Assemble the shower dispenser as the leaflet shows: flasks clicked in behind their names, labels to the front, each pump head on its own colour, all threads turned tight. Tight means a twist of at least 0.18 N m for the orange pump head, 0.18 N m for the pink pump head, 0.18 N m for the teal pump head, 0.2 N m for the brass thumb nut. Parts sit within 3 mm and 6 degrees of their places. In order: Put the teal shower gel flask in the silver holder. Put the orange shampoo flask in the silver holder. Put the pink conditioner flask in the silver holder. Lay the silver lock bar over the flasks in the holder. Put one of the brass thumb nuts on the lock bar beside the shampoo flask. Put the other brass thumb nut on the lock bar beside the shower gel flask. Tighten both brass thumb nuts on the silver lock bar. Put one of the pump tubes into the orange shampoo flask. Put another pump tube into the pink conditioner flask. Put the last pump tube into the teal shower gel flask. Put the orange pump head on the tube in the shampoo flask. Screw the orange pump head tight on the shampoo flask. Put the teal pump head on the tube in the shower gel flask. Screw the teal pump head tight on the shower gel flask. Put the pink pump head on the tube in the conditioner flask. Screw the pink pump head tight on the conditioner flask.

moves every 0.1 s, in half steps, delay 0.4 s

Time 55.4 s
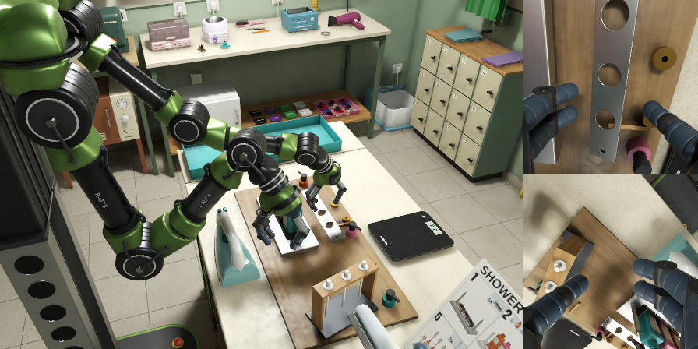C536 R506673429500600500409500541040t500471645i512528647m488528646e427675425 L544729526500600500595500530059t500539645i512462647m488462647e444650524

hold
hold
hold
R498504500 L496504499e504502501
R498518500e504518501 L496516499e504516501
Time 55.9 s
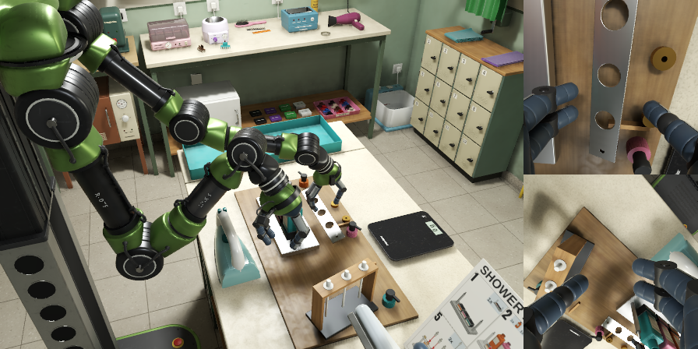C536 R506672429501600500409501541040t500471645i512528647m488528646e427675425 L544729526500600500595500530059t500539645i512462647m488462647e444650525

R498532502e504532501 L496530501e504530501
R498538502e506540501 L498536502e504536501
R498530502e506532501 L498530502e504530501
hold
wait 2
